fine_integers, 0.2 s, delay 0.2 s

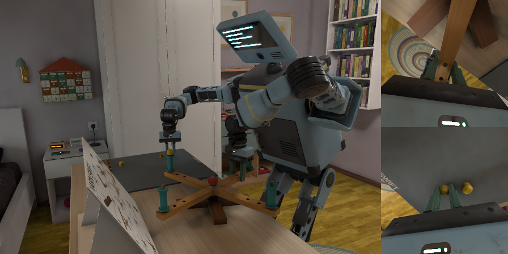R 400 -410 24, -1 -1 -100, 89 -45 -1, 21. L 383 83 57, -1 0 -100, 23 -97 -1, 32. Base. Camera 1079 838 482, -53 -82 -22, -84 55 -3
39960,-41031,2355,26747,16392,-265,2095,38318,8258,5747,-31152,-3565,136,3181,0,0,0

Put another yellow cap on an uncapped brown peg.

40635,-39816,3056,26753,16387,-276,1073,38216,8979,5745,-31231,-2752,131,2275,1,-3,0
